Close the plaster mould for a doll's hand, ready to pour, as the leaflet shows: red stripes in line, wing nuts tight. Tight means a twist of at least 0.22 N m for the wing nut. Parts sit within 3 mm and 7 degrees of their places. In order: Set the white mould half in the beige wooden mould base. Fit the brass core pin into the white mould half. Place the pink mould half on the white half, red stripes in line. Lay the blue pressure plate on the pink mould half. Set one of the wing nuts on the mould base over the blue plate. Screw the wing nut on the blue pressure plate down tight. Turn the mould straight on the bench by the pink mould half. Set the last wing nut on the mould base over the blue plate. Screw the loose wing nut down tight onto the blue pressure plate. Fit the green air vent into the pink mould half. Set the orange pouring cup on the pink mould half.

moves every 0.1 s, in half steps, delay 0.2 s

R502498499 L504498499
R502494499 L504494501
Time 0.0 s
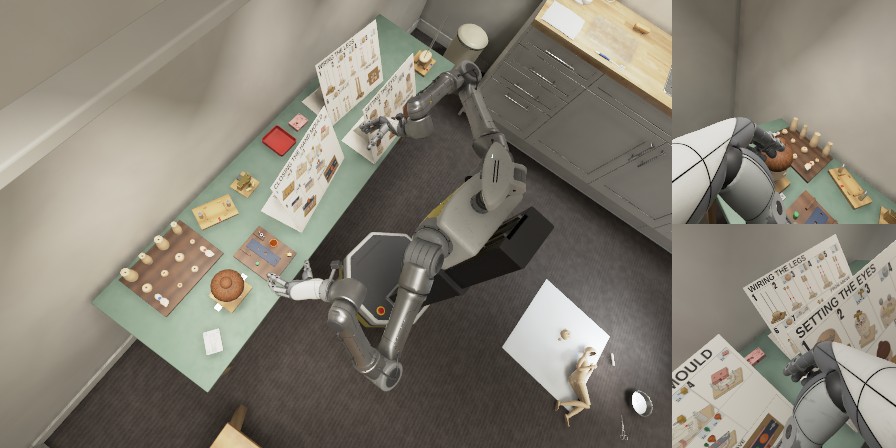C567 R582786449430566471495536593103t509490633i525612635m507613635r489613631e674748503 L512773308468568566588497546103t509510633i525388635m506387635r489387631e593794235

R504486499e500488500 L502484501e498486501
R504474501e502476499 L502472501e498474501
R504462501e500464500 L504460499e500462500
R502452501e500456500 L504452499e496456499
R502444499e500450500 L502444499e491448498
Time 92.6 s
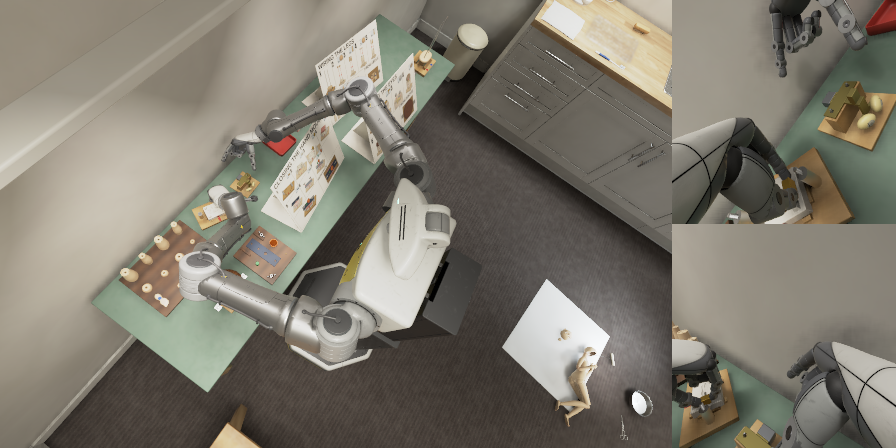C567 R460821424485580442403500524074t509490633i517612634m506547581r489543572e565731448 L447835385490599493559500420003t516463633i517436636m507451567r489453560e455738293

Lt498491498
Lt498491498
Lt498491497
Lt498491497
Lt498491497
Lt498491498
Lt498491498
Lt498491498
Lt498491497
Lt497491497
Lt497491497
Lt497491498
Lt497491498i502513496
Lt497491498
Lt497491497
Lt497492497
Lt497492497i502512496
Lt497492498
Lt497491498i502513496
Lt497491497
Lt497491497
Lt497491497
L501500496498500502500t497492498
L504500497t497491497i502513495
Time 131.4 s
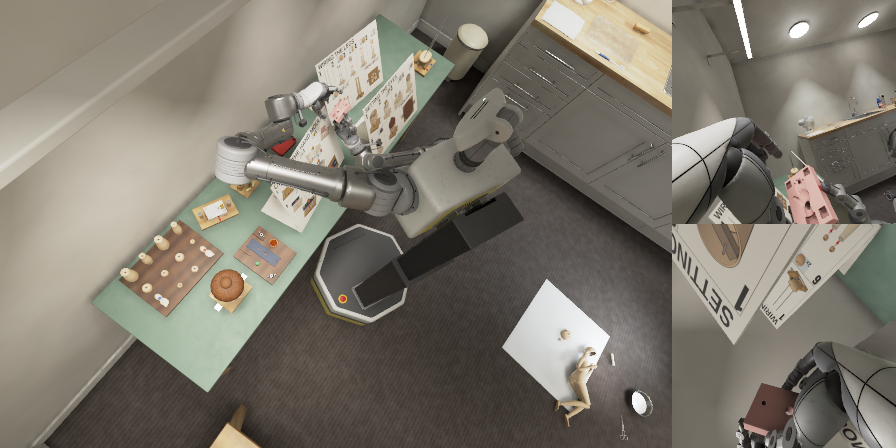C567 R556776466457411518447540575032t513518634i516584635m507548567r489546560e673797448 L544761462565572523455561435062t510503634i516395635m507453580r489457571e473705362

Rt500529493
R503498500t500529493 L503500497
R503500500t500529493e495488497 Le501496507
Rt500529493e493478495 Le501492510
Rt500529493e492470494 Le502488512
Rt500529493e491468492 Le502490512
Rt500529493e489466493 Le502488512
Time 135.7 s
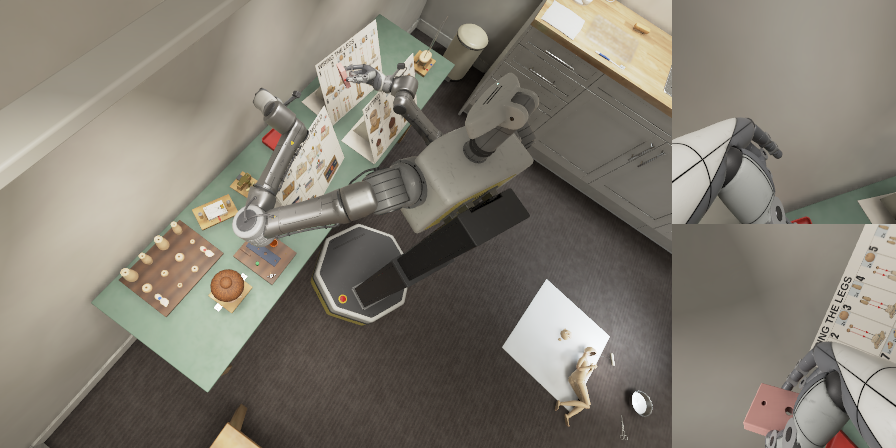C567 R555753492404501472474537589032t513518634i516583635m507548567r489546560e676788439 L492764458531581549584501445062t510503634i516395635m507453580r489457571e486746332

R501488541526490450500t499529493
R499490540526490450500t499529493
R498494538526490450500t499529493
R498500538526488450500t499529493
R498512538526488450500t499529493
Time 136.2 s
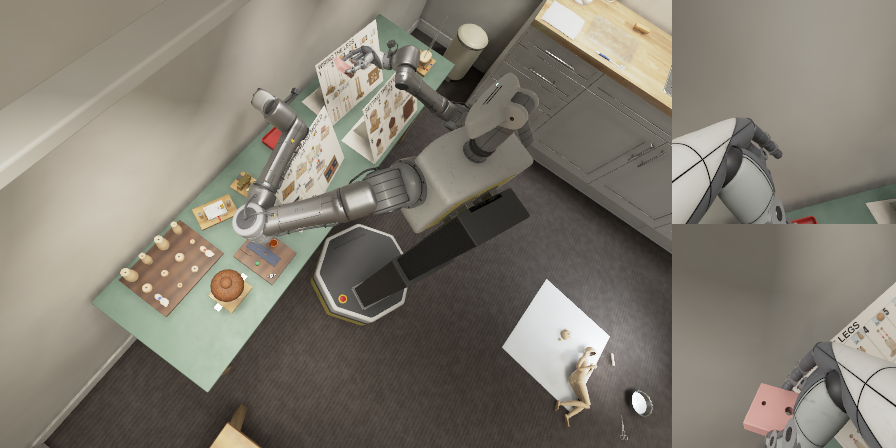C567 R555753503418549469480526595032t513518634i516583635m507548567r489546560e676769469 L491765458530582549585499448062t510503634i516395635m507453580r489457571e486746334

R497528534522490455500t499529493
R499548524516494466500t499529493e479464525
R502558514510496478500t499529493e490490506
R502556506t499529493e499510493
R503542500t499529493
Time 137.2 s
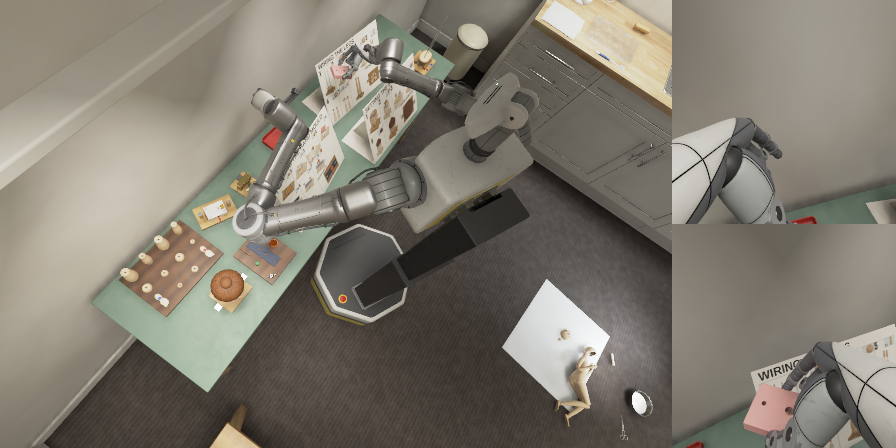C567 R555770512447582476479514597032t513518634i516583635m507548567r489546560e670755482 L491765458530582549585499448062t510503634i516395635m507453580r489457571e486746334

Rt498529493 B498506502
Rt498529493 B495514505
Rt498529493 B492522507
Rt498529493 B490530510
R496496493t498529493 B487538513
Rt498529493 B484545516
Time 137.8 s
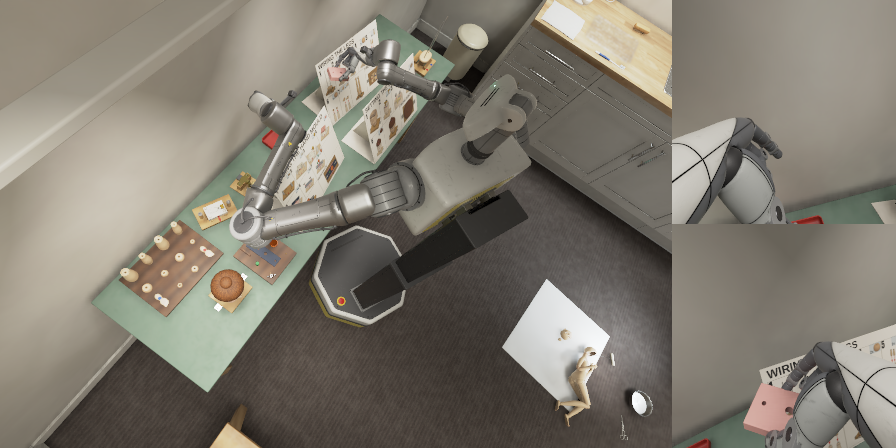C567 R550770508447581475478515596032t513518634i516583635m507548567r489546560e665755478 L487765453529582549586500449062t510503634i516395635m507453580r489457571e483746328

Rt498529493 B482551518
Rt498529493 B480557520
Rt498529493 B478562521
Rt498529493 B477565522
Rt498529493 B476568523
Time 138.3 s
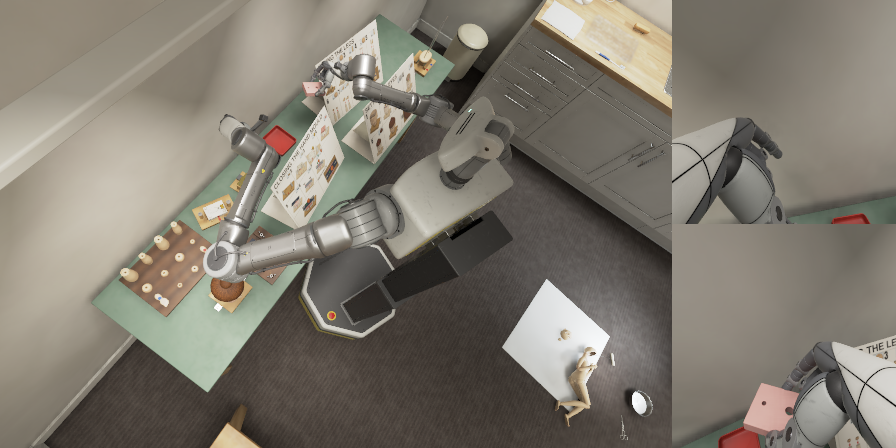C567 R528770487449581473473515595032t513518634i516583635m507548567r489546560e641755461 L467765429527582550588500453062t510503634i516395635m507453580r489457571e468746300

Rt498529493 B475569524
Rt498529493 B475570524
Rt498529493 B475569524
Rt498529493 B476568523
Rt498529493 B477564522
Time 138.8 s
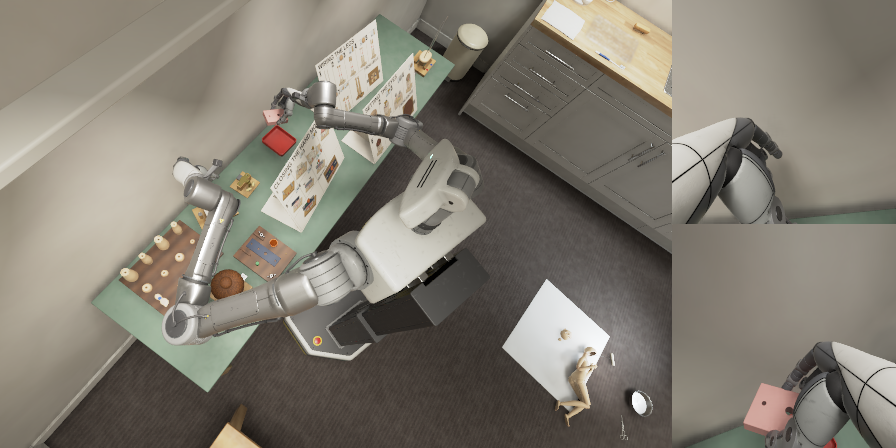C567 R494770450451582469465515593032t513518634i516583635m507548567r489546560e609755433 L438765387523582553592499461062t510503634i516395635m507453580r489457571e449746259

Rt498529493 B478561521
Rt498529493 B479556520
Rt498529493 B482551518
Rt498529493 B484545516
Rt498529493 B487538513
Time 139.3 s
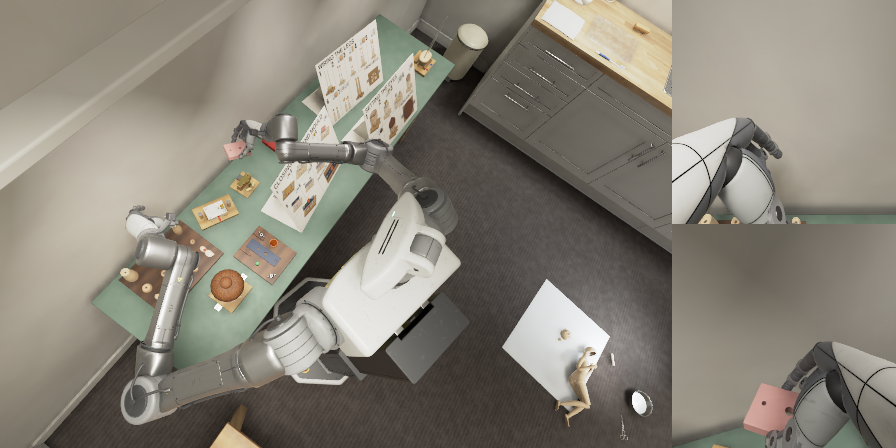C567 R461770408454582465457514589032t513518634i516583635m507548567r489546560e581755405 L411765340518582554595499469062t510503634i516395635m507453580r489457571e435746219

Rt498529493 B490530510
Rt498529493 B493522507
Rt498529493 B495514505
Rt498529493
Rt498529493
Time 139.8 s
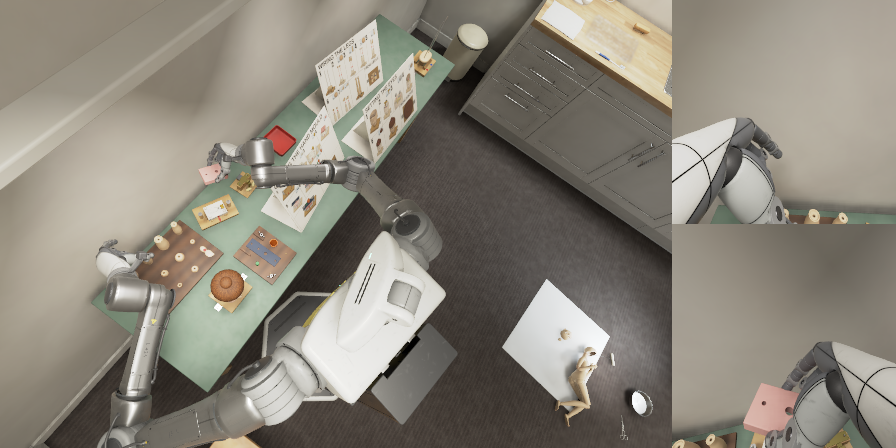C567 R446770385456582463454514587032t513518634i516583635m507548567r489546560e566755388 L399765316516582555596499473062t510503634i516395635m507453580r489457571e428746196

Rt498529493
Rt497529493
Rt497529493
Rt497529493
Rt497529493
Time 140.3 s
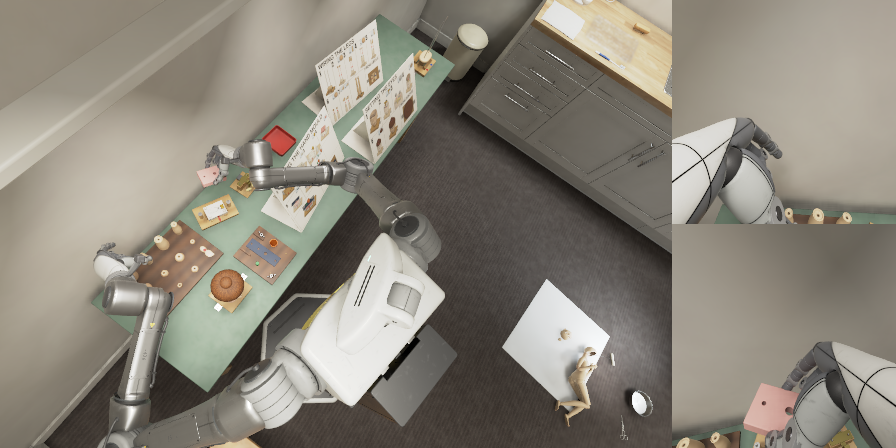C567 R446770384456582463453515587032t513518634i516583635m507548567r489546560e564755387 L399765315516582555596500474062t510503634i516395635m507453580r489457571e428746194

Rt497529493
Rt497529493
Rt497529493
Rt497529493
R495508498t497529493 L508508508500504500500
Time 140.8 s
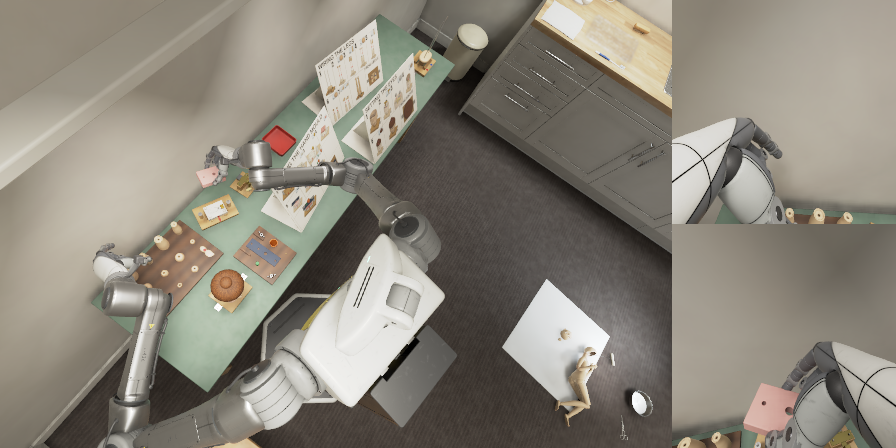C567 R445770384456582463453514587032t513518634i516583635m507548567r489546560e564755387 L399765314516582555596499474062t510503634i516395635m507453580r489457571e428746193

R481524497t497529493 L514524522500512500500
R463548495t497529493 L524548540502522499500
R445568494t497529493 L531568554502530499500
R435584492t497529493 L535582565502536499500
R431592491t497529493 L538588571503538501500
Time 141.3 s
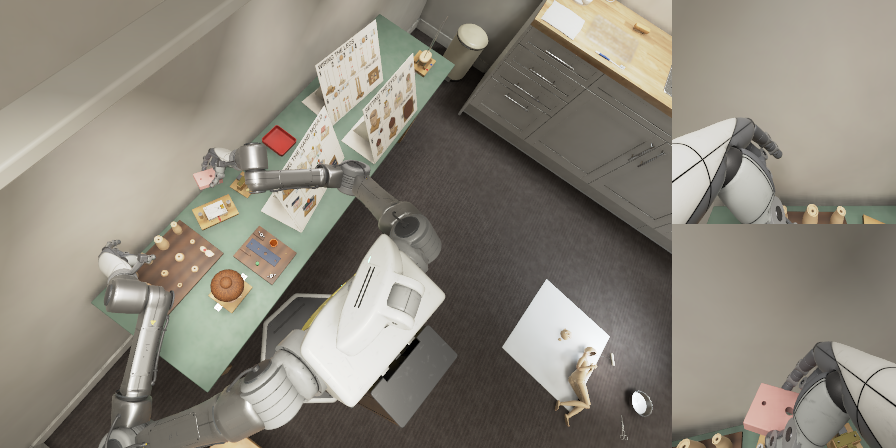C567 R441775383456582463453515587032t513518634i516583635m507548567r489546560e561757384 L401770319520582554594499466062t510503634i516395635m507453580r489457571e429749196

R448600492501500502500t497529493e457520458 L540592570503540501500
R478608494t497529493e479526463 L542592569502540499500
R517610499t497529493e512536468 L542592569502538499500
R549606502t497529493 L542592571503536501500
R568598505t497529493 L539592568503536501500
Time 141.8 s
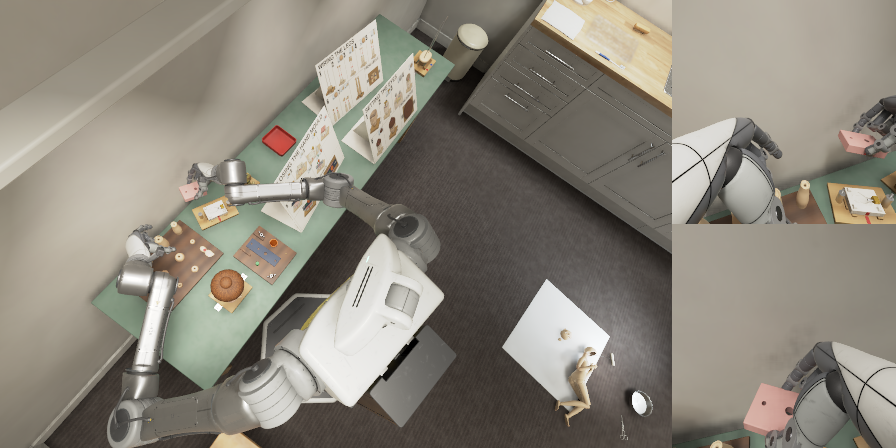C567 R426800381457582462452515587032t513518634i516583635m507548567r489546560e550762374 L411793336538581544577499436062t510503634i516395635m507453580r489457571e428755209

R570594506t497529493 L536588563502534499500
R554578503t497529493 L529572551502528499500e483480586
R529558500t497529493 L521554537501520502500e488482573
R513534499t497529493 L512532521501512502500
R505514498t497529493
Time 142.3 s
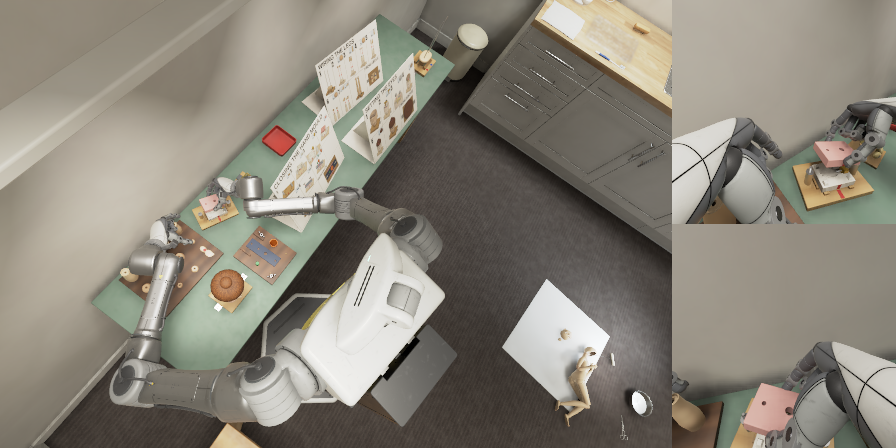C567 R440825383456582462453515587032t513518634i516583635m507548567r489546560e563773368 L420817352551580532554499416062t510503634i516395635m507453580r489457571e425754230

Rt497529493 L503498501
Rt497529493
Rt497529493
R500498500499500498500t497529493
R497500499495498498500t496529493i504470493
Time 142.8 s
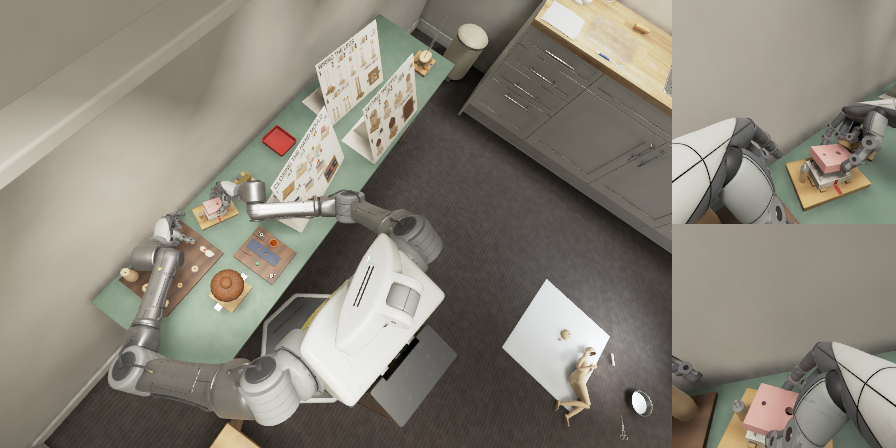C567 R441830382456582462453514587032t513518634i516583635m507548567r489546560e564774366 L422821355552580529549500413062t510503634i516395635m507453580r489457571e424752236

R499500498t496529493
R502502499t496529493
R504504498t496529493i502471493
R502504499t497529493
Rt497529493
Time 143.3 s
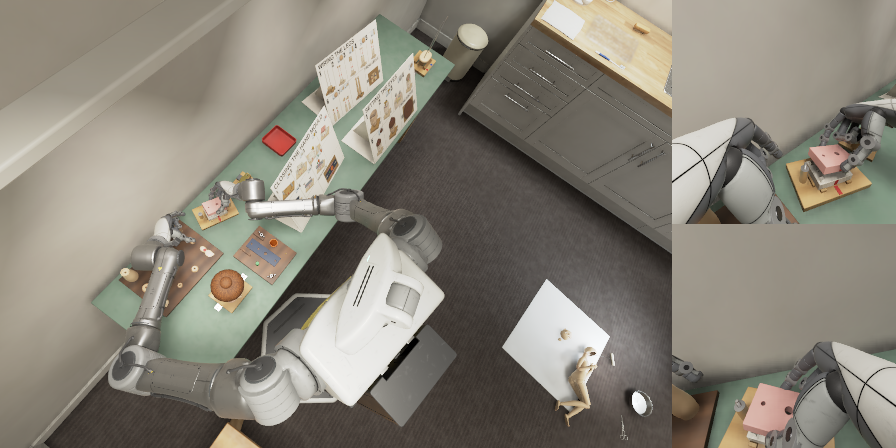C567 R441830382457581460452517586032t513518634i518583636m507548567r489546560e563774367 L422821355552580529549500413062t510503634i516395635m507453580r489457571e424752236

R502498499t497529493
R503498497t497529493
R502498495t497529493
R501498493502500499500t497529493
R501500493507500497500t497529493
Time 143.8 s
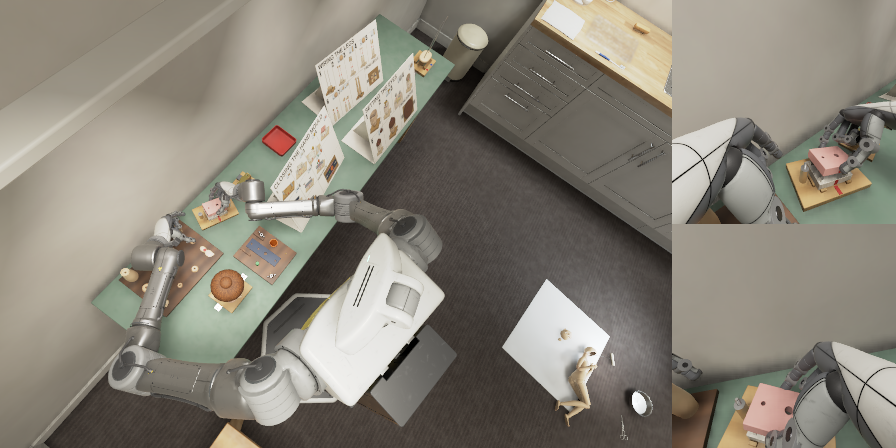C567 R441831382457581460452517586032t513518634i518583636m507548567r489546560e562774366 L422821355552580529549500413062t510503634i516395635m507453580r489457571e424752236

R500502491514500496500t498529493
R499502492518500496500t498529493e487502490
R499502492518500496500t498529493
R500504496517500495500t498529493
R501506497513500494500t498529493
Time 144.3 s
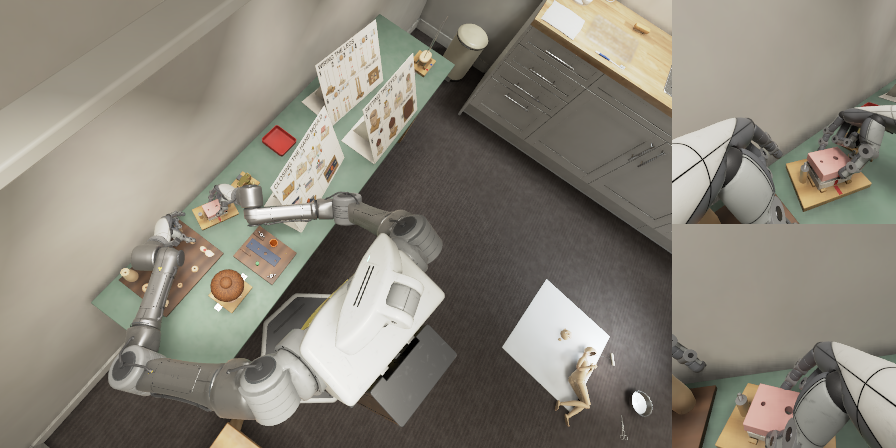C567 R440832381459586469452509587032t513518634i518583636m507548567r489546560e561775364 L422821355552580529549500413062t510503634i516395635m507453580r489457571e424752236

R502504499t498529493
R502502499t498529493
R504502500t498529493
Rt498529493
R502500499t499529493
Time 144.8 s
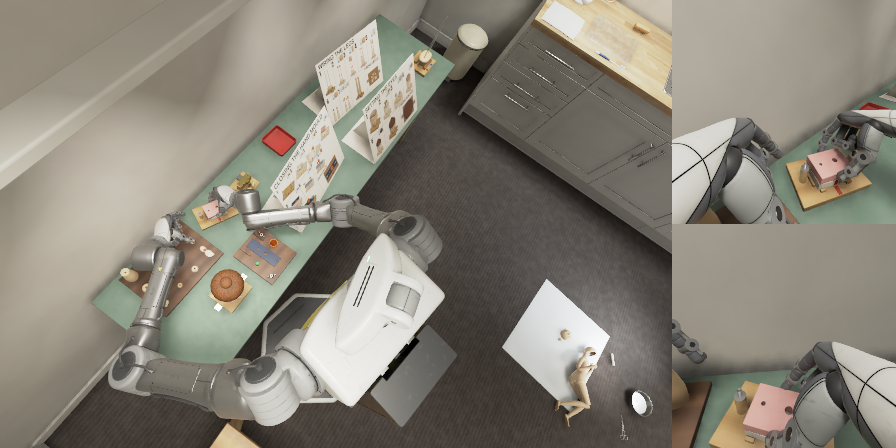C567 R440834381462589475453504588032t513518634i518583636m507548567r489546560e560775362 L422821355552580529549500413062t510503634i516395635m507453580r489457571e424752236

Rt499529493
Rt499529493
Rt499528493i502472493
Rt499513498i501486498
Rt500499500i500500501
Ri500501500
hold
Rt500499500i500500499
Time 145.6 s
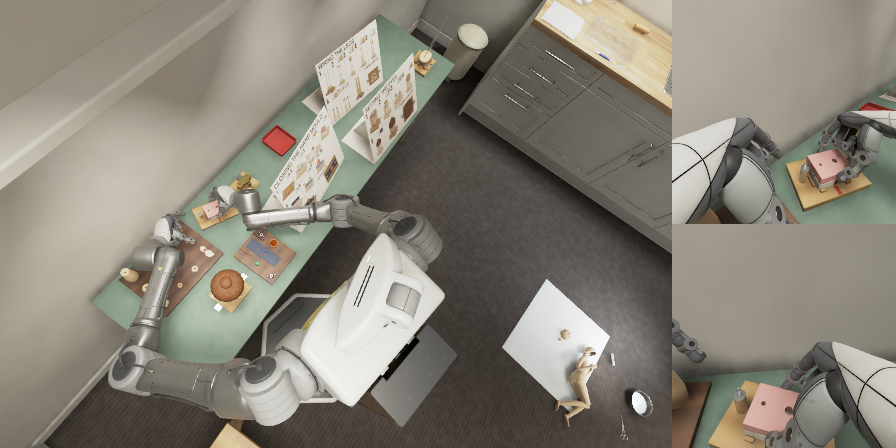C567 R440834381462589475453504588033t513517634i518584636m507548567r489546560e560776362 L422821355552580529549500413062t510503634i516395635m507453580r489457571e424752236

Ri500501500
Rt499495500i500505500m500500501r500499501
Rt499493500i500509500m500499506r500498505
Ri499506500m500500507r500499506
Rt500497500i499502500m500500506r500499506
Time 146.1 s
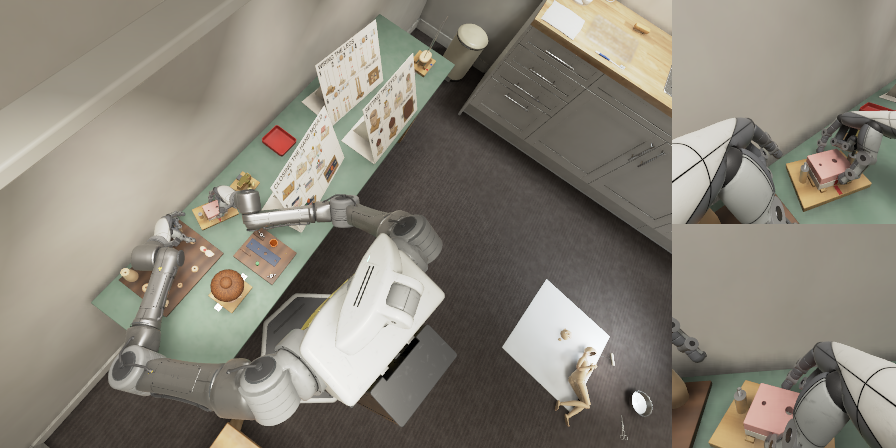C567 R440834381462589475453504588037t513514634i518587636m507548568r489546560e560776362 L422821355552580529549500413062t510503634i516395635m507453580r489457571e424752236

R504490500m500500506r500499506
R504476500m500499505r500499505
R505468502t500501500m500499504
R506466504m500500502r500500502
R508476503
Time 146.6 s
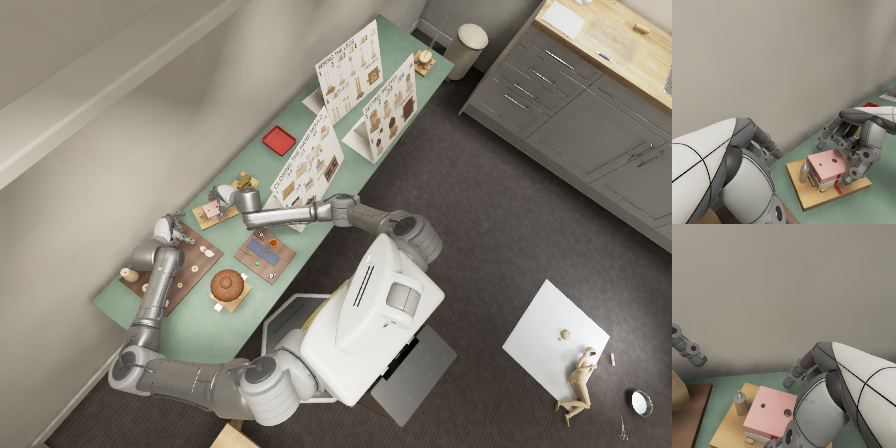C567 R441832381462589475453504588045t512508634i517593636m507547578r489544570e560775363 L422821355552580529549500413062t510503634i516395635m507453580r489457571e424752236

hold
hold
R502498499
hold
hold
R502498499
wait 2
R509482491500498500500i499499500
R521470482500494500500t501503500i500496500
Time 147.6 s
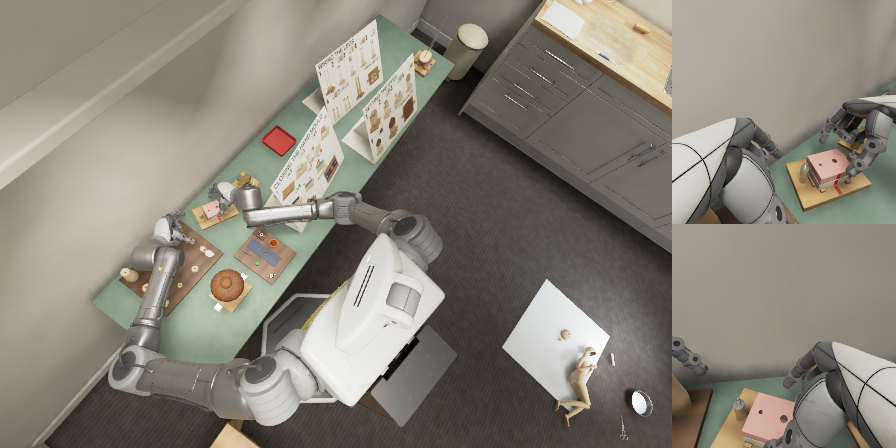C567 R441828381462589475453504588044t512509634i517593636m507547580r489544571e561775365 L422821355552580529549500413062t510503634i516395635m507453580r489457571e424752236

R546478465503488501500i500496500e545502517
R570492445506480499500t500503500i500496500e570508515
R586502432506474499500t501503500i500496500e585510508
R592504426507472501500i500496500e588508507
R591510425505472502500t501503500i500495500e587506503
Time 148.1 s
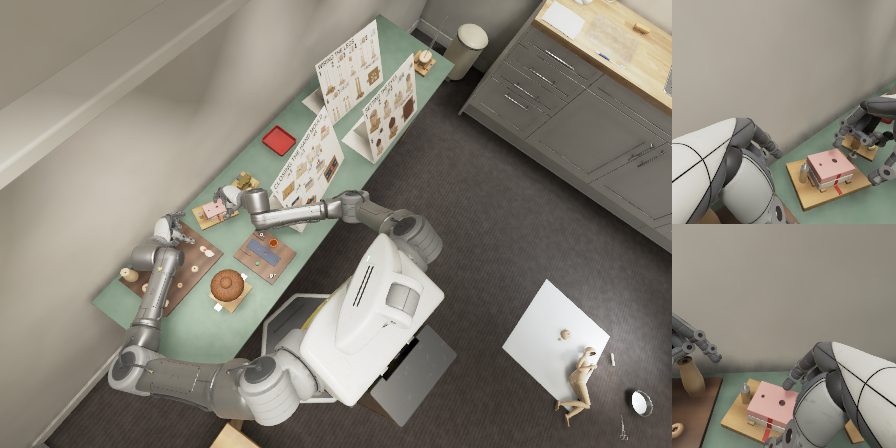C567 R449824374464590474446502584040t512512634i516589636m507547580r489544571e571776367 L422821355552580529549500413062t510503634i516395635m507453580r489457571e424752236

R589516425504472500500i500495500e583504500
R589520425506472499500t500502500i500495500e580500498
R589522425506472499500t500502500i500494500e578496494
R585522430504474500500t501503500i500494499e571494493
R577524437504476500500t501503500i500494499e562494492
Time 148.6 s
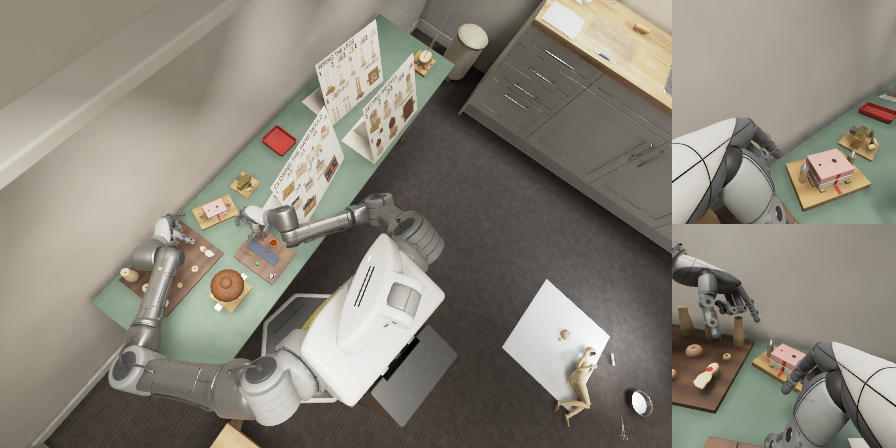C567 R473827356470591473427497569033t513515634i516582636m507547580r489544571e594778367 L422821355552580529549500413062t510503634i516395635m507453580r489457571e424752236

R561520449502482499500t501504500i500495500
R541512464502486499500t501504500
R522506481t501504500i500497500
Rt501504500i500495500
Rt501504500i500495500
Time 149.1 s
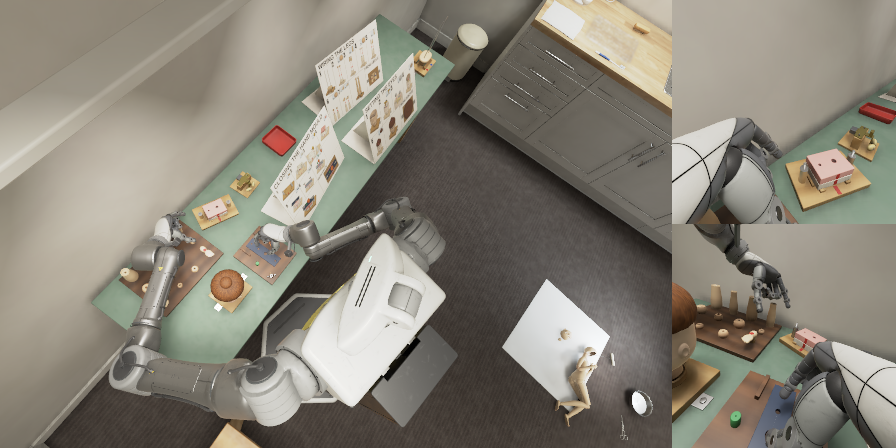C567 R490832341475593471416494555024t514520634i517574635m507547580r489544571e609777364 L422821355552580529549500413062t510503634i516395635m507453580r489457571e424752236

Rt501504500i500496500
Rt501504500i500495500
Rt500504500i500495500
Rt500504500i500495500
Rt501504500i501495500
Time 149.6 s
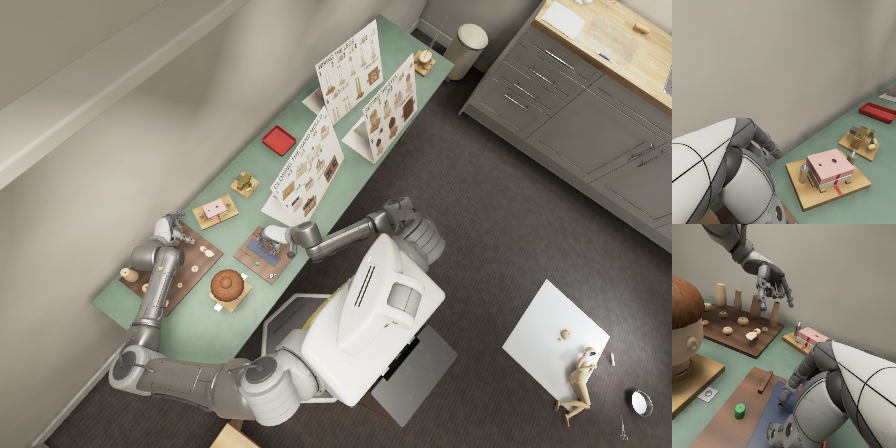C567 R491833341476593471416495554015t515526634i517568636m507547580r489544571e610777364 L422821355552580529549500413062t510503634i516395635m507453580r489457571e424752236

Rt501504500i501495500
Rt501504500i501495500
Rt500504501i500494500
Rt500504501i500495500
Rt501504500
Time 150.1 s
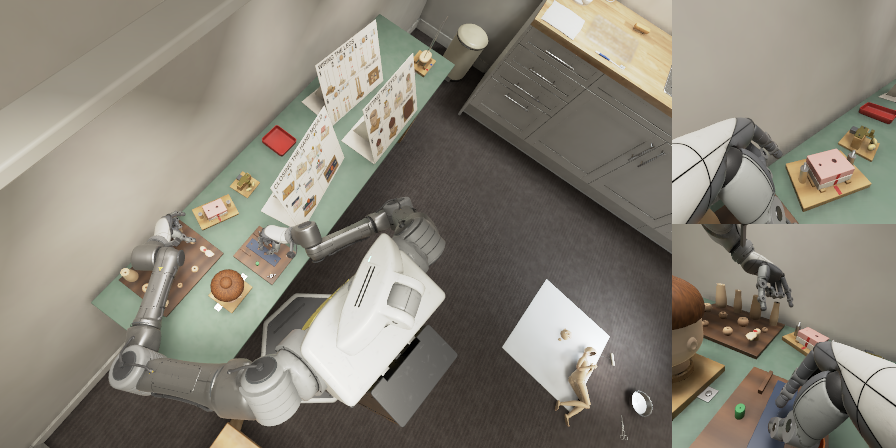C567 R491832341476593471416495554005t515532634i518560636m507547580r489544571e610777364 L422821355552580529549500413062t510503634i516395635m507453580r489457571e424752236

Rt501506500
R502502499t501506500
R502510499t501505500
R499518498t501506500
R499522498
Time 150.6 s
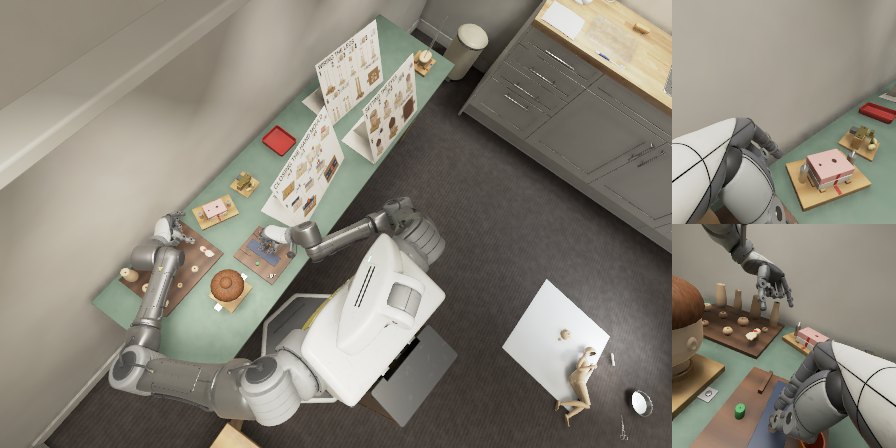C567 R491833341476593471416495554000t517539635i518555636m507547580r489544571e610777364 L422821355552580529549500413062t510503634i516395635m507453580r489457571e424752236

R500520500t501508497i502492497r500500499
R502518499t501510496i502489496m500500496r500500497
R502514499t501505498i501495498
R502506499499500503500r500500497
R502502499t501504499m500500497r500500497
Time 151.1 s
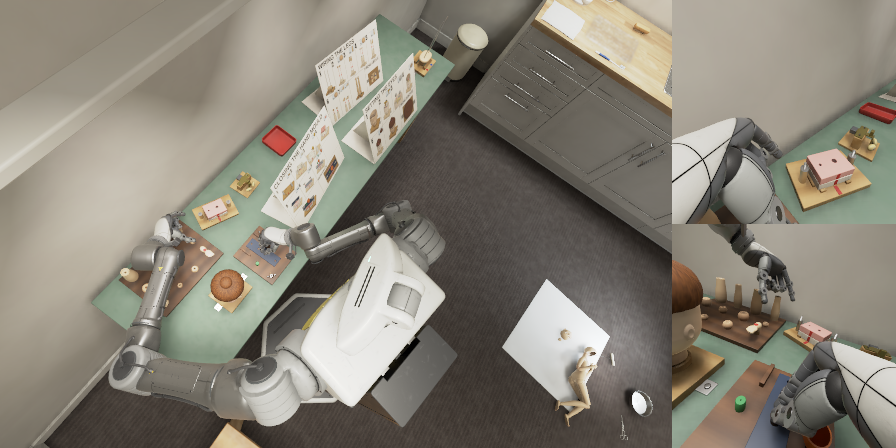C567 R491838341476593471416495553000t517543634i519555635m507547579r489544570e609779362 L422821355552580529549500413062t510503634i516395635m507453580r489457571e424752236

R502502499500500500500t502509497i501492497r500501497
Rt502520492i503481492m500500498
Rt503529487i505472486m500500497r500501498
R502502499t503528487m500500497r500501497
R501504497t503528487m500500497
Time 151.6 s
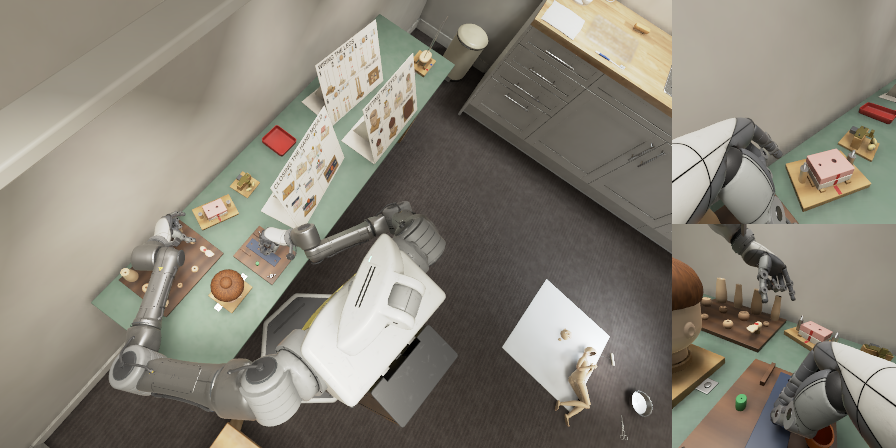C567 R491839341475592471416494553000t517543634i518554635m507547574r489544565e610779361 L422821355552580529549500413062t510503634i516395635m507453580r489457571e424752236

Rt503528487m500500497r500501497
R501506497t503528487m500501497
R504506494t503528487r500501498
R511506491t503528487
R517506488t503528487
